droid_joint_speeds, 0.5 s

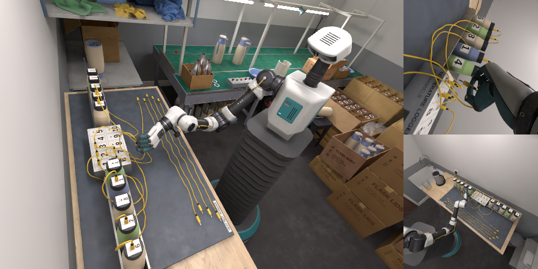R joints 28 16 92 17 -48 -77, 668 -367 182, 73 -57 -39, 61 79 0, 0, tips 19 37 106, 18 58 108, 7 45 62, -10 43 56, -22 42 51. Torso joints 427. Base. Camera 997 148 870, -62 -39 -68, -68 71 21

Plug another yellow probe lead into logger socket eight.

[0.00, -0.01, -0.01, -0.01, 0.00, 0.00, 1.00, 0.000, 0.000, 0.000, 0.000, 0.000, 0.000, 0.000, 0.000, 0.000, 0.000, 0.000, 0.000, 0.000, 0.000, 0.000, 0.000, -0.055, -0.206, -0.002]
